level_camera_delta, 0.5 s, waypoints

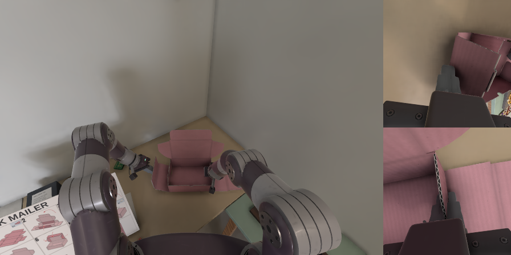R 111 802 470, -1 88 47, 100 0 1, 6. L -208 764 456, 54 84 8, 84 -54 1, 0. Base. Camera 822, 0 69 72, 100 0 0

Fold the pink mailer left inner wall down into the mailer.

R500508500500499500494 L512485501499500500500 B500500500
